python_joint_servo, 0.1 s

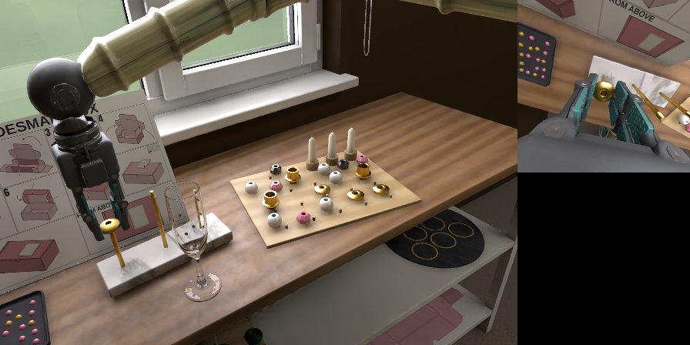R joints 101 3 70 77 105 74 -96, 782 202 892, 0 0 -100, -26 -97 0, 31. Torso joints 614. Camera 207 423 1286, 59 -62 -51, -75 -65 -8
arm.servo_j([1.757, 0.061, 1.221, 1.340, 1.839, 1.293, -1.669])
arm.gripper.move(0.031)
torso.move(0.614)

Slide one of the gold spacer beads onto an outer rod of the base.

arm.servo_j([1.723, 0.054, 1.201, 1.333, 1.815, 1.263, -1.666])
arm.gripper.move(0.020)
